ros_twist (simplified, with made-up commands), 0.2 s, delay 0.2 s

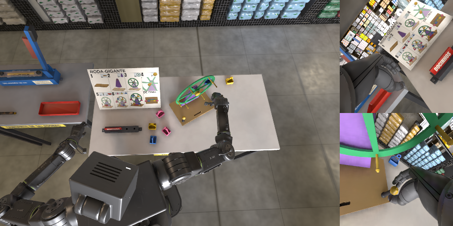R 405 -639 85, 0 1 -100, 85 -53 -1, 28, tips 12 19 104, 20 59 105, 6 60 105, -9 34 56, -18 33 50. L 497 178 161, 37 -9 -93, -78 51 -36, 28, tips 13 -19 104, 20 -59 105, 5 -60 105, -8 -34 55, -18 -32 50. Base. Camera 33 -164 1228, 33 -14 -93, -38 -93 1

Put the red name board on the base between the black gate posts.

right_twist: {linear: {x: -0.072, y: 0.154, z: 0.041}, angular: {x: 0.06, y: 0.00, z: 0.04}}
right_gripper: {position: 0.019}
right_thumb: {thumb_x: 0.000, thumb_y: 0.002, thumb_z: 0.000}
right_index: {index_x: 0.000, index_y: -0.005, index_z: 0.000}
right_middle: {middle_x: 0.000, middle_y: -0.006, middle_z: 0.000}
right_ring: {ring_x: 0.000, ring_y: 0.000, ring_z: 0.000}
right_little: {little_x: 0.000, little_y: 0.000, little_z: 0.000}
left_twist: {linear: {x: 0.000, y: 0.000, z: 0.000}, angular: {x: 0.00, y: 0.00, z: 0.00}}
left_gripper: {position: 0.028}
left_thumb: {thumb_x: 0.000, thumb_y: 0.000, thumb_z: 0.000}
left_index: {index_x: 0.000, index_y: 0.000, index_z: 0.000}
left_middle: {middle_x: 0.000, middle_y: 0.000, middle_z: 0.000}
left_ring: {ring_x: 0.000, ring_y: 0.000, ring_z: 0.000}
left_little: {little_x: 0.000, little_y: 0.000, little_z: 0.000}
cmd_vel: {linear: {x: 0.000, y: 0.000}, angular: {z: 0.00}}
